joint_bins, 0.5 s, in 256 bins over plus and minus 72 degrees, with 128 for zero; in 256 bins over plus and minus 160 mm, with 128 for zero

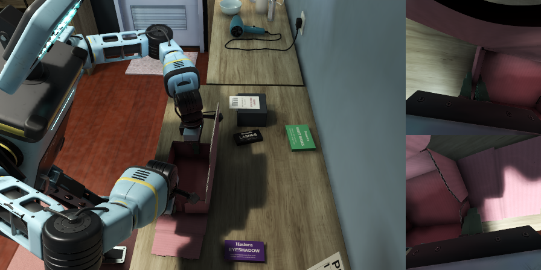R joints 128 34 -120 112 -89 55 -99, 454 -117 33, 2 17 -98, -9 -98 -17, 0. L joints 113 31 -97 100 -100 80 -114, 512 121 46, 8 -1 -100, -8 -100 0, 9. Torso joints 398. Base. Camera 616 -687 914, -7 71 -70, 100 7 -3

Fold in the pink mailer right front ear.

126 114 131 124 135 128 135 1 128 128 128 128 128 128 128 0 128 128 128 128
